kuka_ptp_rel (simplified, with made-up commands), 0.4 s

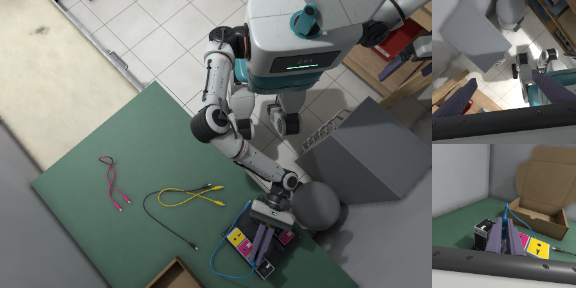R joints 108 17 -130 88 -149 81 122, 713 -229 113, 86 -47 -21, -48 -88 -2, 10. L joints 23 132 20 123 -31 99 -142, 225 297 245, 0 0 -100, 0 -100 0, 128. Torso joints 232. Base. Camera 582 -334 1038, -25 3 -97, 12 99 0

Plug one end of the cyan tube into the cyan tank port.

R: PTP_REL {A1 -0.37, A2 -0.45, A3 -0.79, A4 1.28, A5 -2.15, A6 2.02, A7 1.89}
R: GRIP(8.5)
L: PTP_REL {A1 0.24, A2 -0.12, A3 -0.08, A4 0.08, A5 0.00, A6 0.10, A7 0.04}
